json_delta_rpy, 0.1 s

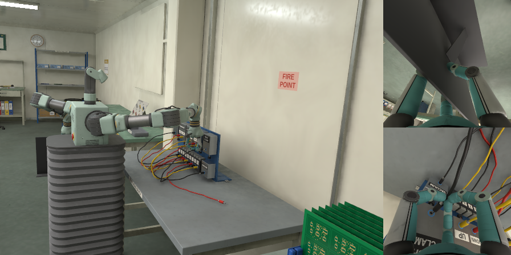R 593 -210 184, 11 1 -99, -9 100 0, 4, tips 0 -11 133, 8 6 131, -6 5 134. L -64 677 51, -2 25 -97, 3 -97 -25, 0, tips 0 7 147, 5 -6 146, -4 -6 145. Base. Camera -199 -1840 650, 41 89 -18, 91 -41 6

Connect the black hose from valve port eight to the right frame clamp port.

{"right": {"position": {"x": 1.7, "y": 0.5, "z": -0.9}, "rotation": {"roll": 0.0, "pitch": 0.1, "yaw": -0.1}, "grip": 0.00}, "left": {"grip": 0.40}}
